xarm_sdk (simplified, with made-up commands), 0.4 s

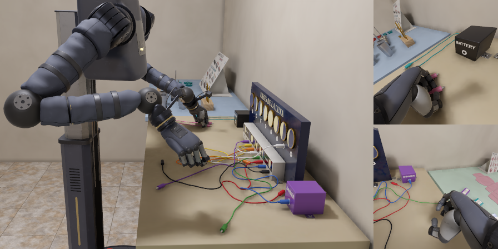R 335 -329 138, 22 26 -94, 77 -64 0, 10, tips 17 29 107, 18 65 107, 7 43 74, -10 40 66, -21 39 59. L 353 471 -2, 34 -7 -94, -19 -98 0, 3, tips 18 -33 107, 18 -58 108, 7 -44 74, -10 -40 66, -22 -39 60. Base. Camera 375 -1307 558, -6 95 -30, 100 8 2
right.set_servo_cartesian([335.2, -329.2, 138.5, 179.9, -20.1, 50.0])
right.set_gripper_position(88)
right.move_thumb(17.2, 29.2, 106.6)
right.move_index(17.5, 64.8, 107.5)
right.move_middle(6.7, 43.5, 73.8)
right.move_ring(-9.7, 40.4, 66.1)
right.move_little(-21.0, 39.3, 59.1)
left.set_servo_cartesian([353.3, 470.8, -1.8, 179.8, -20.2, -11.1])
left.set_gripper_position(22)
left.move_thumb(17.6, -33.4, 106.6)
left.move_index(18.3, -58.0, 108.1)
left.move_middle(6.7, -44.0, 74.0)
left.move_ring(-10.2, -40.1, 65.8)
left.move_little(-21.6, -38.6, 59.9)
base.move(0.0, 0.0, 0.0)

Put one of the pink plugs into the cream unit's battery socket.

right.set_servo_cartesian([335.2, -329.4, 138.3, 179.9, -20.1, 50.0])
right.set_gripper_position(85)
right.move_thumb(16.6, 29.3, 106.6)
right.move_index(17.6, 64.6, 107.4)
right.move_middle(6.6, 43.1, 73.5)
right.move_ring(-9.7, 40.4, 66.3)
right.move_little(-21.4, 39.3, 58.5)
left.set_servo_cartesian([352.8, 471.1, 3.1, 180.1, -19.8, -11.1])
left.set_gripper_position(0)
left.move_thumb(20.7, -56.9, 89.9)
left.move_index(23.7, -36.9, 91.3)
left.move_middle(6.7, -44.0, 71.0)
left.move_ring(-10.2, -40.1, 62.8)
left.move_little(-20.5, -38.9, 56.5)
